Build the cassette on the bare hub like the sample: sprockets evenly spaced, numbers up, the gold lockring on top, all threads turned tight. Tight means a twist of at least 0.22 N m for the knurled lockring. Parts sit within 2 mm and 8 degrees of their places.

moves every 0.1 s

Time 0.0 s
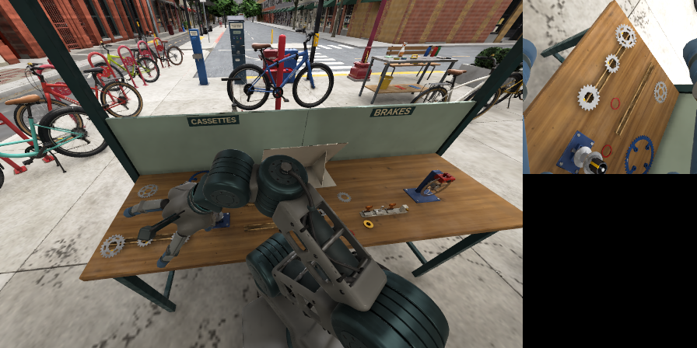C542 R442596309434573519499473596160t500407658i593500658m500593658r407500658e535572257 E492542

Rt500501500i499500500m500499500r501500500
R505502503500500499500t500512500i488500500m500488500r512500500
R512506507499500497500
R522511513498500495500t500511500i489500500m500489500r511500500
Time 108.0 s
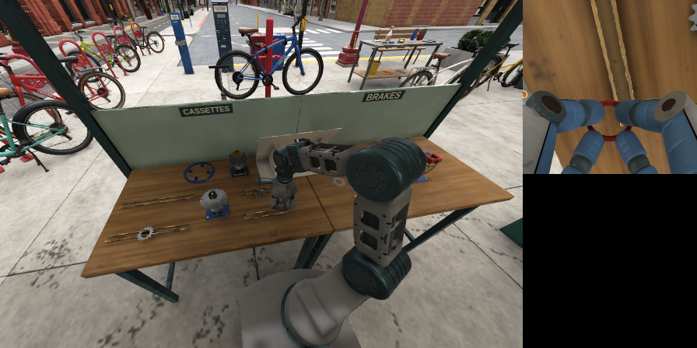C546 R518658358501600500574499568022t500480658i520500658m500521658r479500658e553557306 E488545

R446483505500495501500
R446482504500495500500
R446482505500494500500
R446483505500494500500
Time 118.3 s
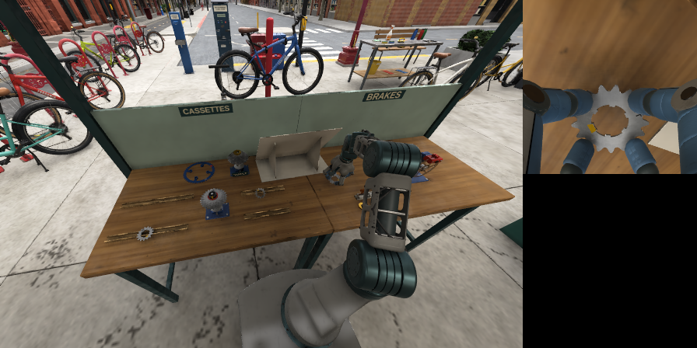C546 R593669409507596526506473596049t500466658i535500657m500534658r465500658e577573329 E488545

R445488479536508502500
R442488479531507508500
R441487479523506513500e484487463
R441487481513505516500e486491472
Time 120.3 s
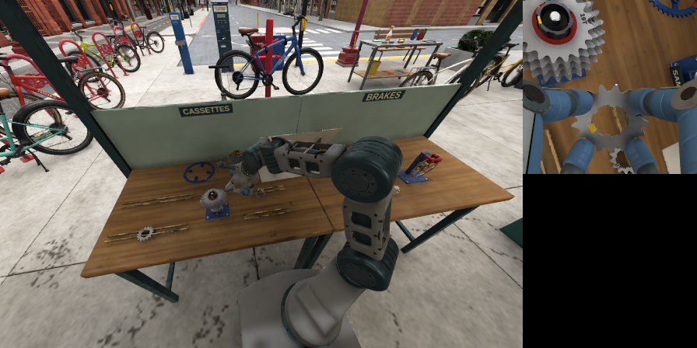C546 R469641371468590529575505566049t500466658i535500657m500534658r465500658e541558309 E488545

R441491486472510475500
R449497487479509479500
R460502490488507486500e441524526
R475505493495504493500
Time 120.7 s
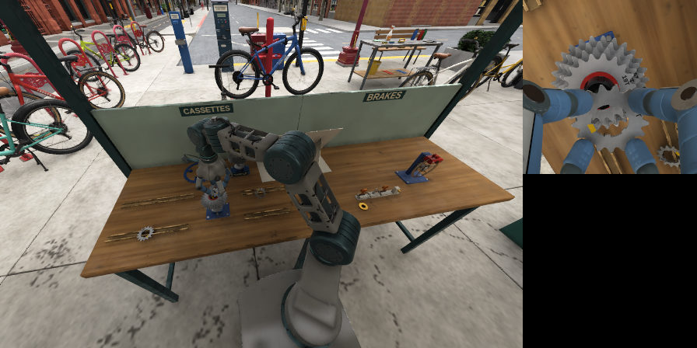C546 R449639365498600501584501555049t500466658i535500657m500534658r465500658e511567326 E488545

R487508496
R493509498
R498507500
hold
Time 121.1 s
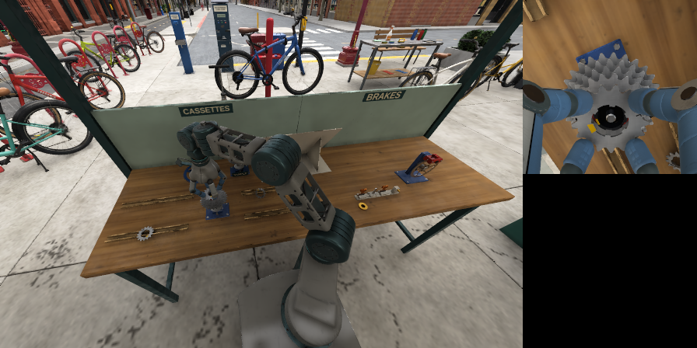C546 R444642364500600500585500553049t500466658i535500657m500534658r465500658e506570327 E488545

hold
hold
R500502500
R500503500
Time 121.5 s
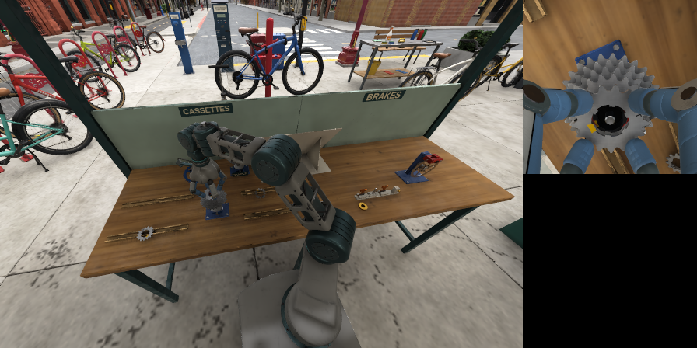C546 R444643364500600500585500553049t500466658i535500657m500534658r465500658e506570327 E488545

R501504500
R501503500
R500503500
R500503500
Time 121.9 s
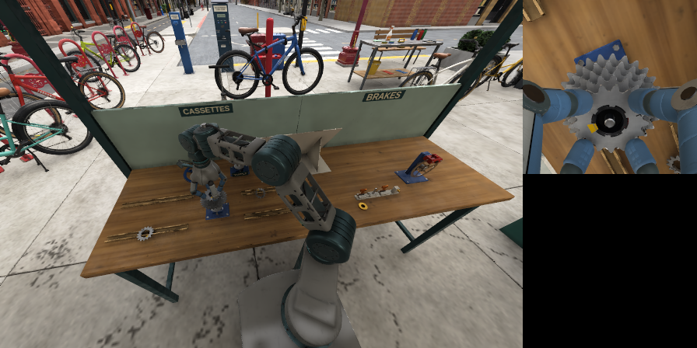C546 R444645364500600500585500553049t500466658i535500657m500534658r465500658e506570327 E488545

R500502500
R500501500
hold
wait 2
R500502500
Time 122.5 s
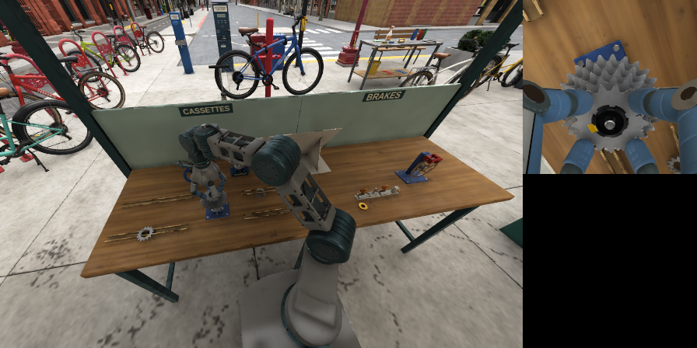C546 R444645364500600500584500553049t500466658i535500657m500534658r465500658e506571327 E488545

R500504500
R500505500
R500504500
R500503500
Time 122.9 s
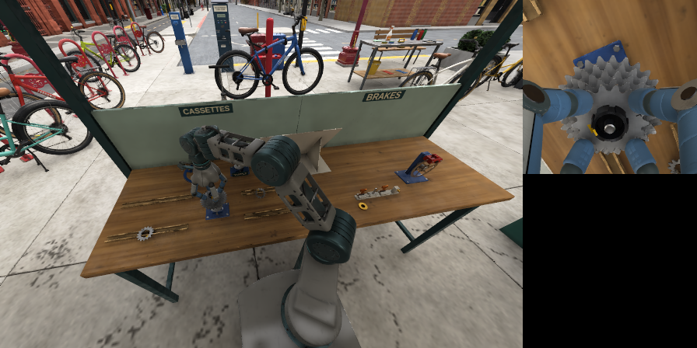C546 R444647364500600500585500553049t500466658i535500657m500534658r465500658e506571328 E488545

R500502500
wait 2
Rt500508497i488500496m500489496r512500496
Rt500502499i495500498m500495498r506500498
Rt500496500i502500500m500503500r498500500
Rt500494500i504500500m500506500r495500500
Rt500494500i505500500m500507500
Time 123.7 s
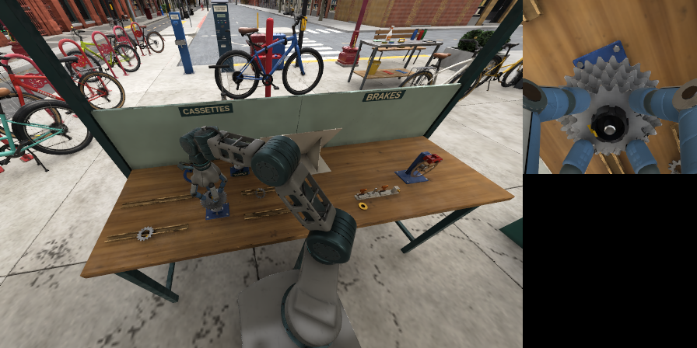C546 R444647364500600500585500553053t500464657i536500657m500535657r465500657e506571328 E488545

Rt500495500i505500500m500506500r494500500
Rt500499500i504500500m500502500r495500500
hold
R500496500t500496500i506500500m500504500r494500500
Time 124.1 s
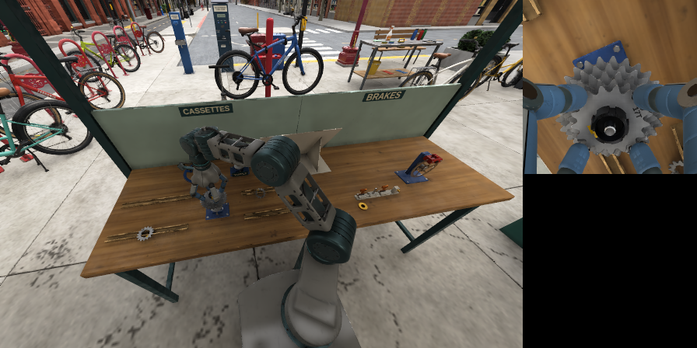C546 R444647364500600500585500553061t500460657i541500657m500540657r458500657e506571328 E488545

R500489500i504500500r496500500
R495483498500498500500r498500500
R486479494500495500500
R471483488500493500500
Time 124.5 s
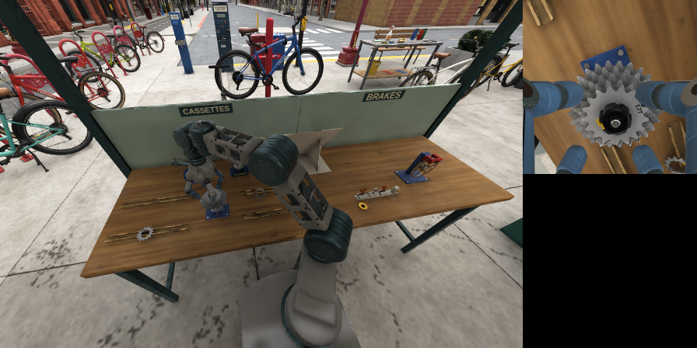C546 R440640362500600500582500557070t500456657i545500657m500544657r455500658e504570327 E488545

R456493482500490500500
R448505478500489500500
R447513477500488500500e455520498
R448517478500488500500
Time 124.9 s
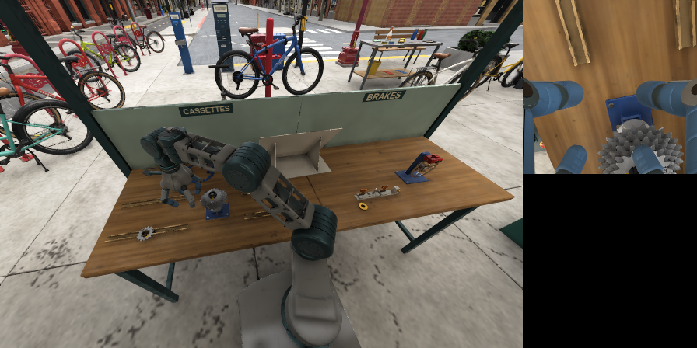C546 R419642353500600500571500570070t500455657i545500657m500544657r455500658e488575327 E488545

R449520479500488500500
R449522478500488500500
R449522478501488501500
R450521479501488501500
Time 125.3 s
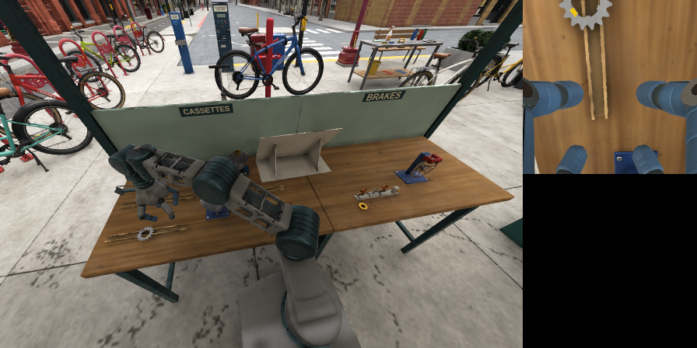C546 R398652344501600500558500581070t500455657i545500657m500544657r455500658e469584324 E488545

R450522479500488501500
R453520481500488501500
R461517484500488501500
R471512488501490501500
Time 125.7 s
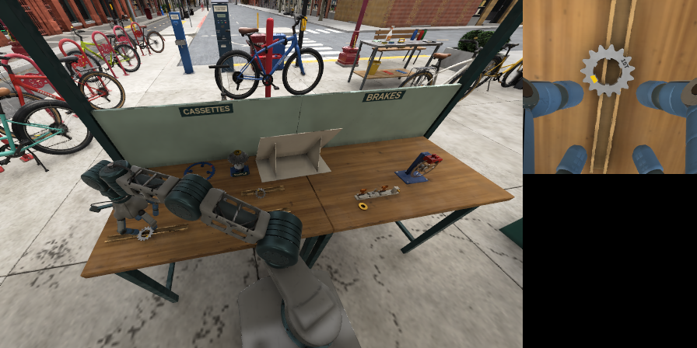C546 R380659336501600499543500590070t500455657i545500657m500544657r455500658e450595318 E488545

R479509492501493501500
R486506494500496501500
R491504496
R495502498
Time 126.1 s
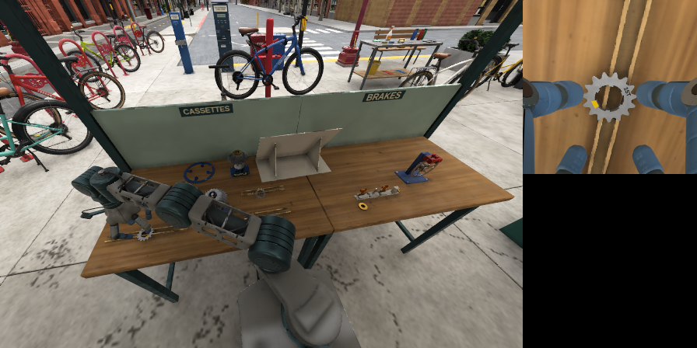C546 R374662334500600500538500592070t500455657i545500657m500544657r455500658e444599315 E488545

hold
hold
hold
hold
hold
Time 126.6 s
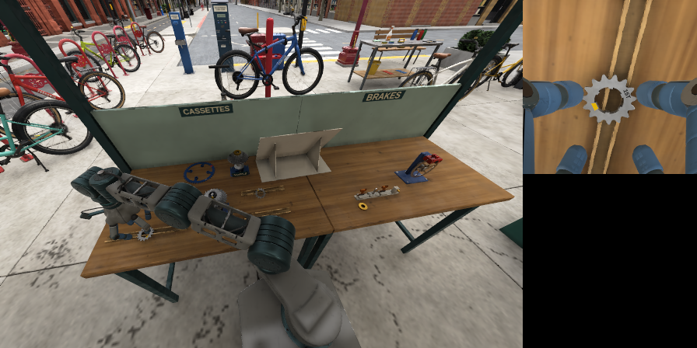C546 R374662334500600500538500592070t500455657i545500657m500544657r455500658e443600315 E488545

R500507500
R500514500
R500520499
R500521499
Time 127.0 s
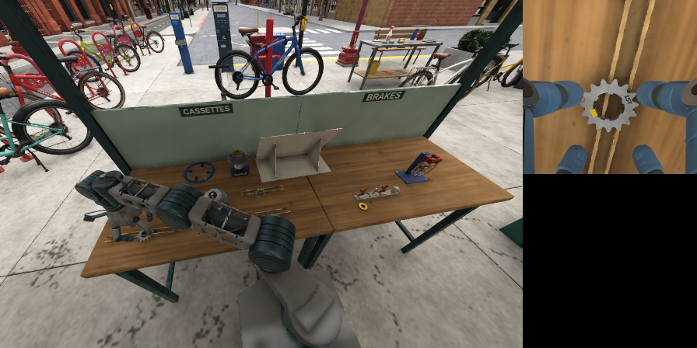C546 R374667334500600500538500592070t500455657i545500657m500544657r455500658e443601315 E488545

R501519500
R500514501
R500509500
R500505499
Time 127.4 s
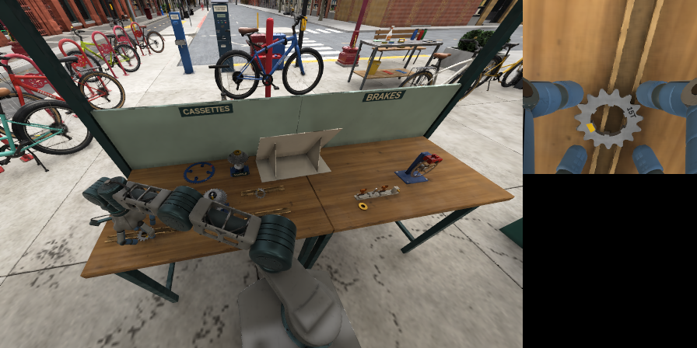C546 R374674334500600500538500592070t500455657i545500657m500544657r455500658e443603315 E488545

R500502500
hold
R500500500
Rt500506500i495500500m500494500r506500500
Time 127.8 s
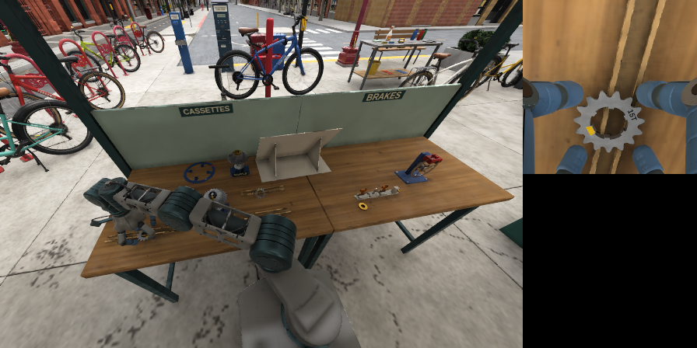C546 R374674334500600500538500592070t500456657i545500657m500544657r455500658e443604315 E488545

Rt500512500i489500500m500488500r512500500
Rt500512500i489500500m500488500r512500500
Rt500512500i489500500m500488500r512500500
Rt500501499i499500499m500498499r502500499
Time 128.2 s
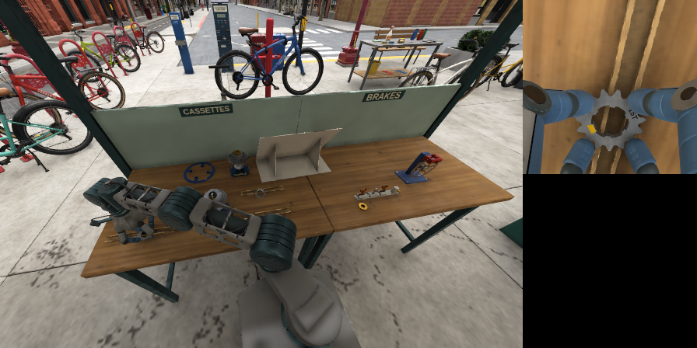C546 R373674334500600500538500592045t500469658i534500657m500533658r467500658e443604316 E488545

Rt500505498i493500498m500492497r508500497
Rt500507498i490500497m500489496r511500496
Rt500508498i488500497m500488496r512500496
Rt500508498i489500497m500488497r513500497
Ri488500496m500488496r513500496
hold
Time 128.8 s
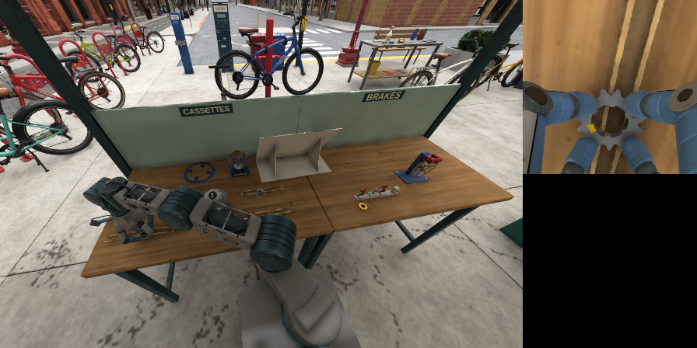C546 R373674334500600500538500592042t500469657i531500657m500530657r469500657e443603316 E488545

hold
R500498500
R501492500
R506483502500502500500
R515476506500505500500
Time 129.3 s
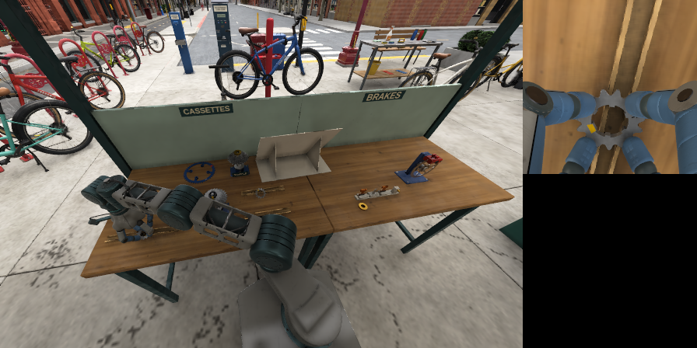C546 R375670334500600500539500592042t500469657i531500657m500530657r469500657e444601316 E488545

R528473513500509500500
R540473518500511500500
R547473520500512500500e544472515
R548474519500512500500
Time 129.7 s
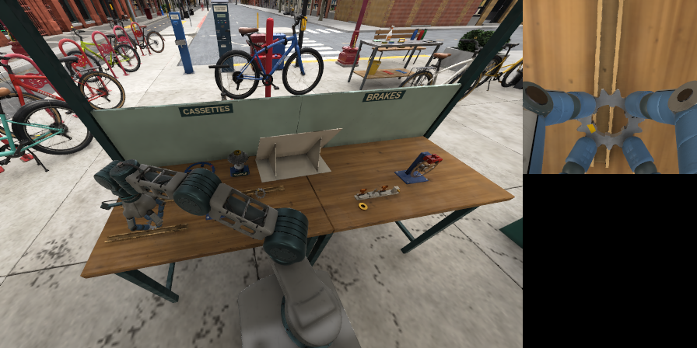C546 R389659340499600500552500585042t500469657i531500657m500530657r469500657e459590321 E488545

R547475519500512499500
R546475520499512499500
R546475520499512499500
R547475520499512499500
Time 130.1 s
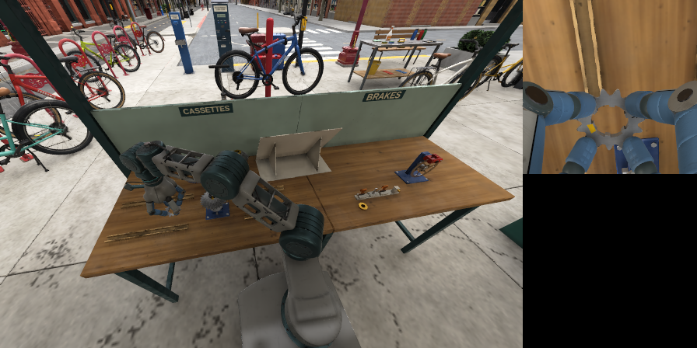C546 R409648349500600500567500575042t500469657i531500657m500530657r469500657e477579324 E488545

R548476520500512499500
R548478520500512500500e540484505
R549483521500512500500
R549488521500511499500
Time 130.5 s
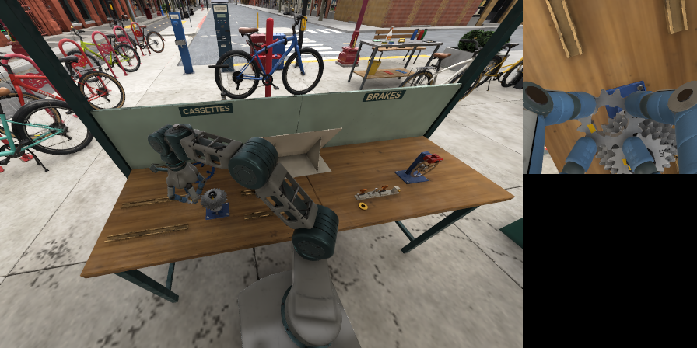C546 R429639357499600500579500562042t500469657i531500657m500530657r469500657e495571326 E488545

R541495518499509499500
R532502513499506499500
R521507509
R511509505
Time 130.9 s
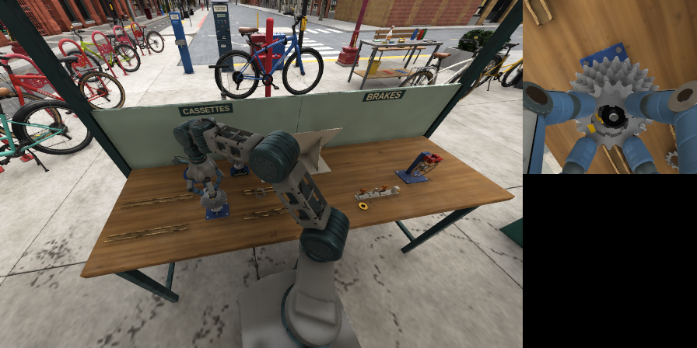C546 R443640363500600500584500554042t500469657i531500657m500530657r469500657e505567327 E488545

R503507502500500500500
R501504501
R500501500
hold
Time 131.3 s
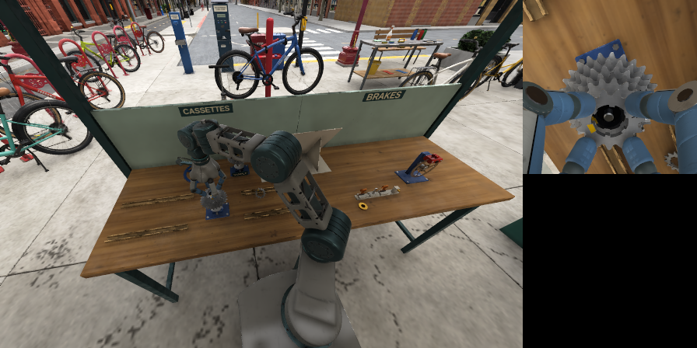C546 R445642364500600500584500554042t500469657i531500657m500530657r469500657e506568327 E488545

hold
R500502499
R500504499
R500505499
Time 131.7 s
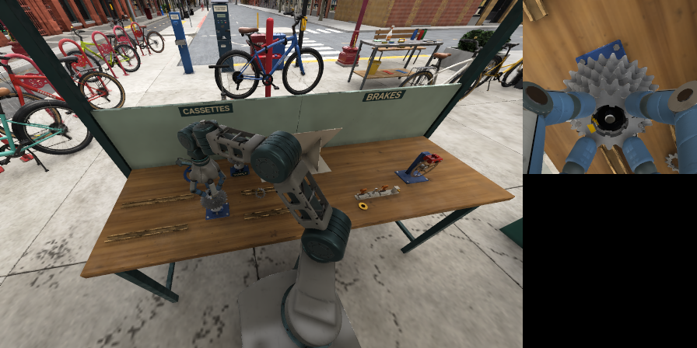C546 R444642364500600500584500554042t500469657i531500657m500530657r469500657e506568327 E488545

R501504500
R501503500
R500504500
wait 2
R501503500
R501501501
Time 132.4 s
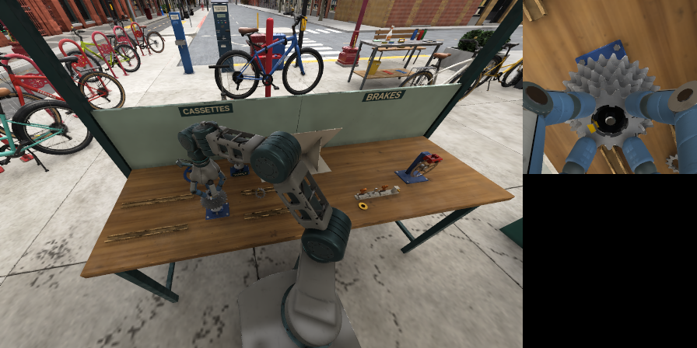C546 R444643364500600500584500554042t500469657i531500657m500530657r469500657e506568327 E488545

hold
hold
hold
R500500500
R500501500
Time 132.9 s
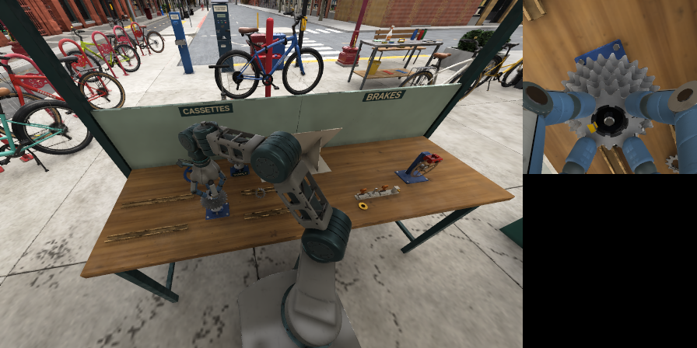C546 R445644364500600500584500554042t500469657i531500657m500530657r469500657e506568327 E488545

R500502500
hold
hold
hold
R500502500
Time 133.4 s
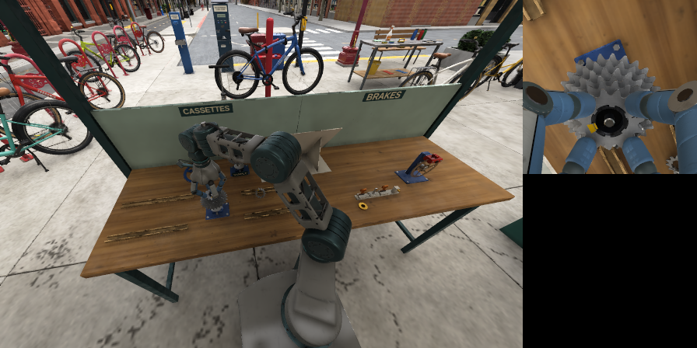C546 R445644364500600500584500554042t500469657i531500657m500530657r469500657e506568327 E488545

R500505500
R500505500
R500503500
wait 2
R500502500t500507497i490500496m500490496r511500496
Rt500502499i496500498m500496498r505500498
Rt500496500i502500500m500503500r498500500
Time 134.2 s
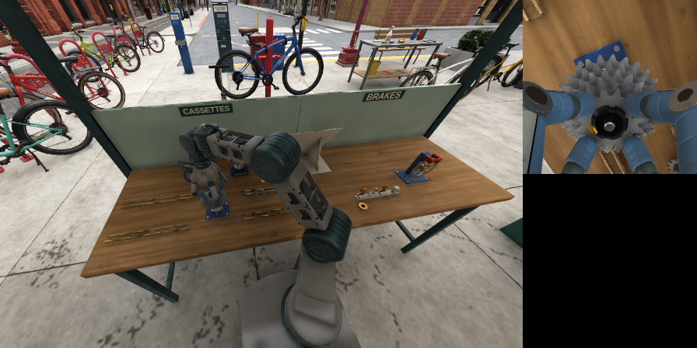C546 R444646364500600500584500554042t500469657i531500657m500530657r469500657e505568328 E488545

Rt500495500i505500500m500506500r495500500
Rt500494501i505500501m500507501r494500500
Rt500495501i506500501m500506501r494500501
R500497500t500494501i509500502m500507501r490500501
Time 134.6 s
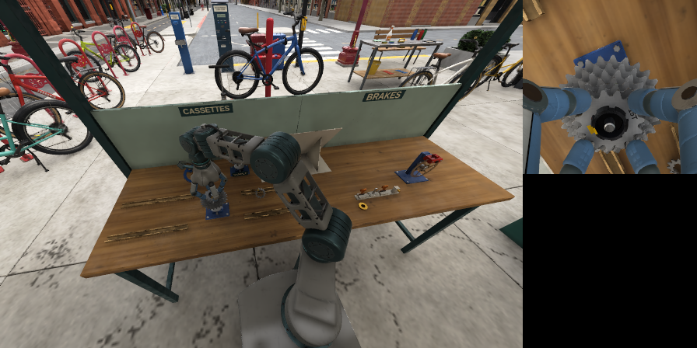C546 R444646364500600500584500554052t500464657i535500657m500535657r465500657e505568328 E488545

R500489500t500496500i509500501m500505500r491500500
R507484502502499500500i505500500m500503500r495500500
R519482506504497501500i500500499r500500499
R532486509506495501500r502500500
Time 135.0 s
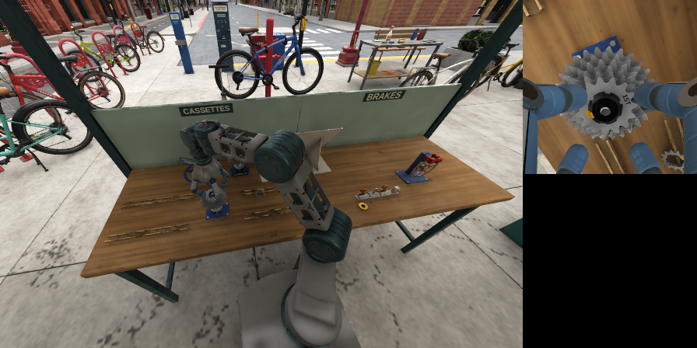C546 R448640365499600502583499556062t500460658i542500658m500540657r457500657e509566326 E488545

R542494513509494501500i498500500
R545504514510493500500
R545513513511492500500
R543521513511492500500
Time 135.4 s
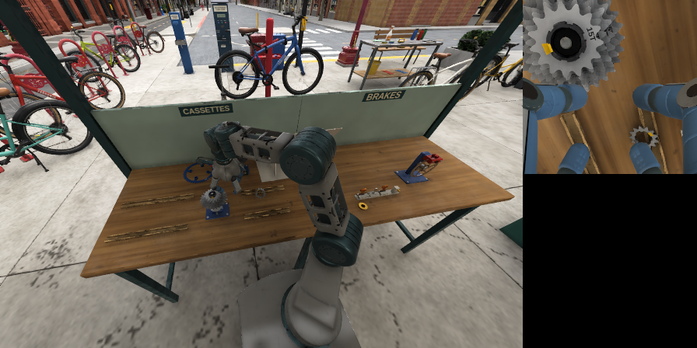C546 R463640370498599514578493562062t500460658i541500657m500540657r459500657e523560319 E488545

R541526512511492500500
R540528512511492500500
R539529512511493500500e522500489
R537527510511493499500e518503489
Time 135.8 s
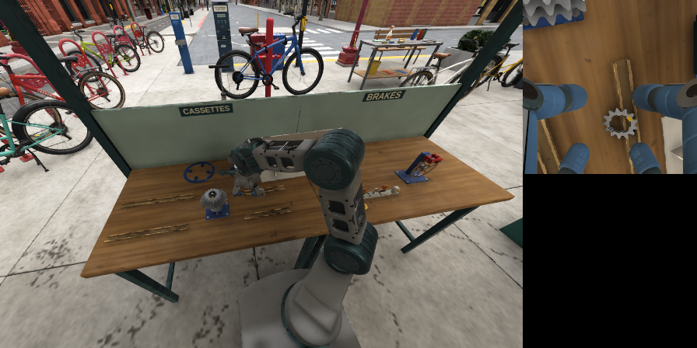C546 R483653377495595531570481569062t500460658i540500658m500540657r459500657e534559314 E488545

R533524509512492499500
R526519507510493499500
R519514506507496499500
R513510504504498499500
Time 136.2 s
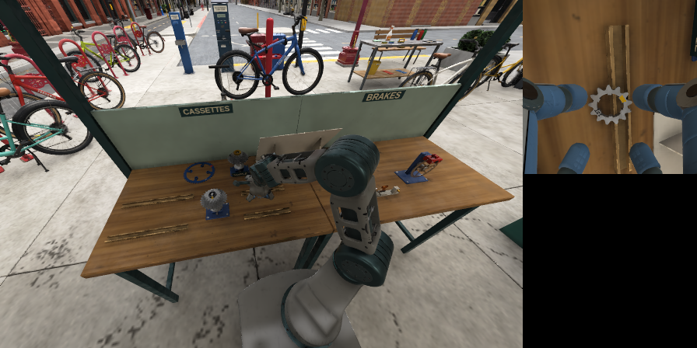C546 R494662380493590544563470572062t500460658i540500658m500540657r459500657e539560311 E488545

R508506503
R505503502
hold
hold
